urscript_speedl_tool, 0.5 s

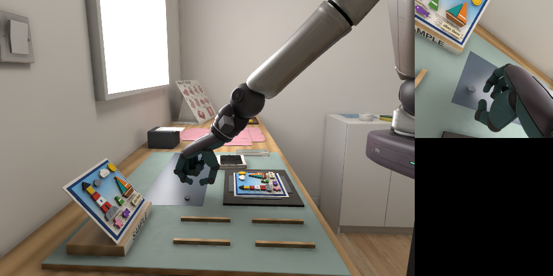R -30 262 651, -2 100 1, -97 -2 24, 6, tips 17 32 107, 18 62 108, 6 43 74, -10 40 66, -21 39 60. Base. Camera 1123, 0 22 98, 100 2 0

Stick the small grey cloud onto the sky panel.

speedl(in_tool([0.001, 0.004, 0.000, 0.01, 0.00, -0.03]), a=5)
rq_move(239)
set_thumb([0.000, 0.000, 0.000])
set_index([0.000, 0.000, 0.000])
set_middle([0.000, 0.000, 0.000])
set_ring([0.000, 0.000, 0.000])
set_little([0.000, 0.000, 0.000])
set_base([0.000, 0.000, 0.000])
